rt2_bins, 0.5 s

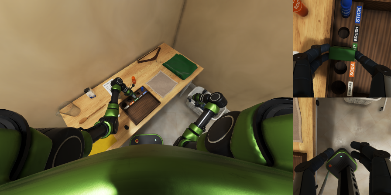R 391 -401 231, 16 -13 -98, -61 -79 0, 36, tips 0 -27 145, 12 26 146, -12 26 146. L 557 111 109, 27 -25 -93, -76 -65 -4, 49, tips 0 33 145, 12 -33 146, -12 -33 146. Base. Camera 95 -3 970, 44 -2 -90, -4 -100 0

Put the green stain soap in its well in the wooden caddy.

0 128 128 128 128 128 128 182 128 128 128 128 128 128 128 128 128 129 128 118 128 128 128 186 128 128 128 128 128 128 128 128 128 128 128 128
